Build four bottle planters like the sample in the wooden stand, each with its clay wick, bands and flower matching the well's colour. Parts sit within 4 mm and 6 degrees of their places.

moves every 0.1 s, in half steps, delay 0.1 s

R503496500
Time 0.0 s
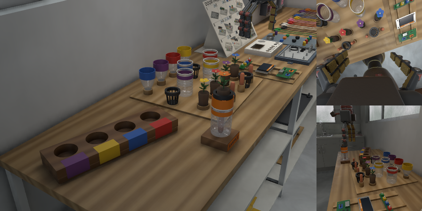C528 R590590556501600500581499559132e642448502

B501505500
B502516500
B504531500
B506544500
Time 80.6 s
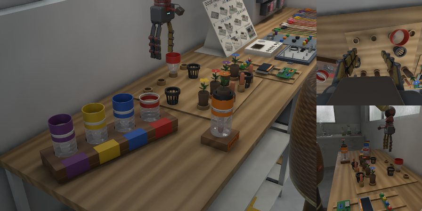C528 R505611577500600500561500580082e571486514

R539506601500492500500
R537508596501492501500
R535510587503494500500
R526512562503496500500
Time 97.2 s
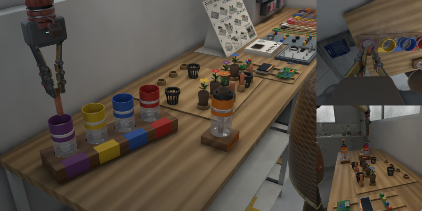C528 R431593454501600500579499561016e535504454

R507550502500500503500
R504548502
R503540500
R503522500
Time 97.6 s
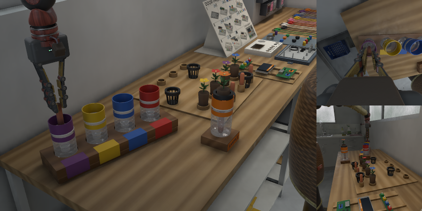C528 R431605454500600500579500561016e534509454

hold
R506492500
hold
hold
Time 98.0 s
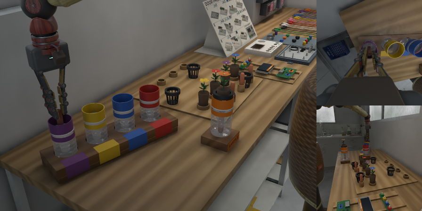C528 R431607454500600500579500561016e534509454

hold
hold
hold
R507494499
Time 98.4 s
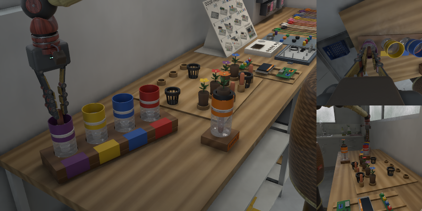C528 R431607454500600500579500561016e534509454

hold
hold
hold
R504504499
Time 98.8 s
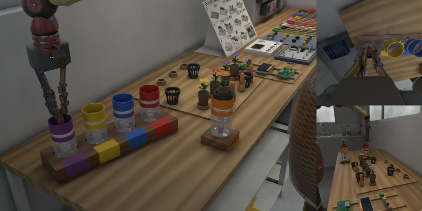C528 R431607454500600500579500561016e534509454

R503510497
R503514497
R504508499
R506502500
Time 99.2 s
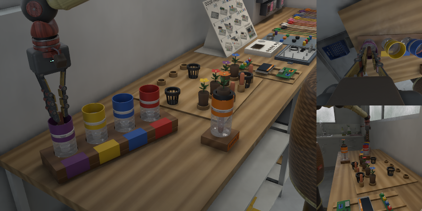C528 R431609454500600500579500561016e533510453

R506496500500500500510
R506496500500500500508
R504496499
hold
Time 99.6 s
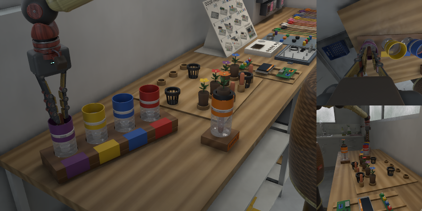C528 R431610454500600500579500561016e533511454

hold
hold
hold
R504490502
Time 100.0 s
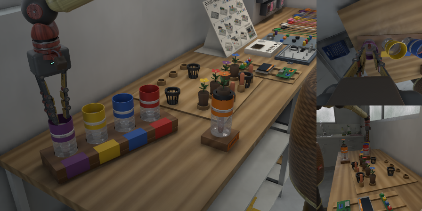C528 R431610454500600500579500561024e533511453

R504484502
R504480499
R504482499
R504482499
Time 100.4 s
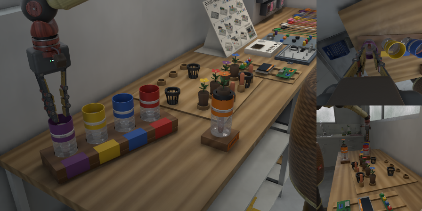C528 R431608454500600500579500561024e534509454

R504482499
R504482499
R506484500
hold
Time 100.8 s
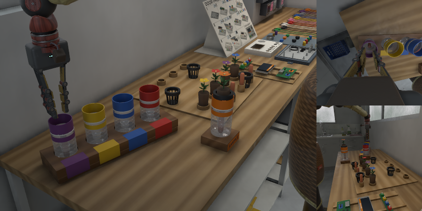C528 R431606454500600500579500561024e534508453

hold
R504496499
hold
R507496502500500500512
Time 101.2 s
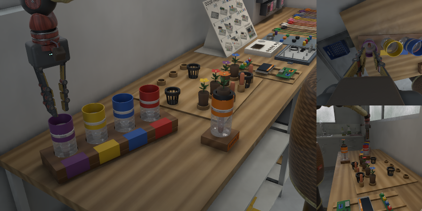C528 R431605454500600500579500561024e534508454

R521496508
R537496521500498500500
R559494536501496501500
R579494550500494500500
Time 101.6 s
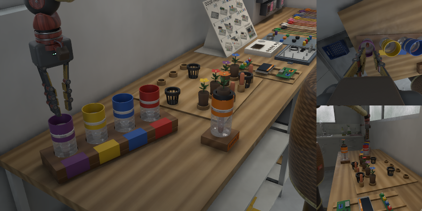C528 R434605456500600500579500561024e536504455

R592494555500494500500
R596496559500494500500
R596498559500494500500
R596496559500494500500
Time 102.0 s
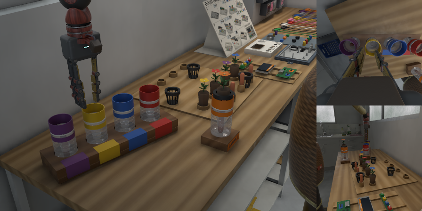C528 R452605467499600500576501565036e547487460

R596496559501492499500
R596496559500492497500
R596496559500494497500
R594496561501494499500
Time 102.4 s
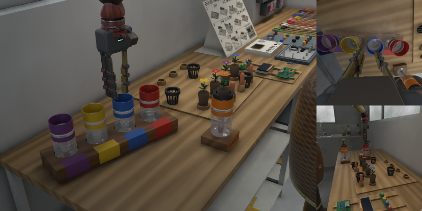C528 R471605480499600500573501569036e558476466

R596496559501492499500
R596498559501492499500
R596498559501494499500
R594496561501494499500
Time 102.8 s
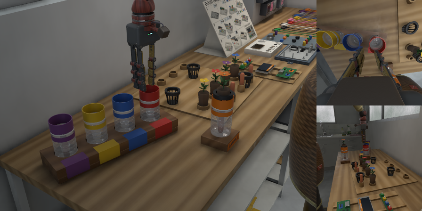C528 R493605494499600500569501573036e573466473

R597496561500494497500
R597496561500494497500
R596498559501494499500
R594498561501494499500
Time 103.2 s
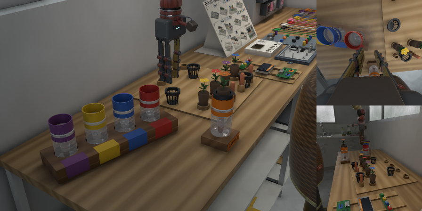C528 R511605505500600499566501575036e581462477

R594498561501492499500
R594496561501492499500
R594496561501494499500
R596498559501494499500
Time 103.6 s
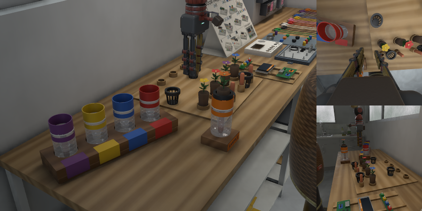C528 R533605519499600500561501579036e594457483

R596500559501494499500
R594502561501494499500
R594512561501494499500
R590524559501494499500
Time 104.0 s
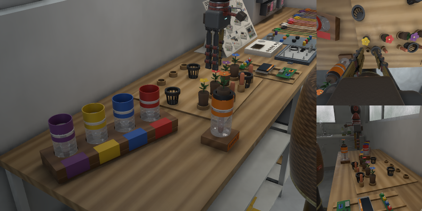C528 R552606531499600499557501582036e603455488

R576544550501494499500
R559558536
R534554520501498499500
R516540509
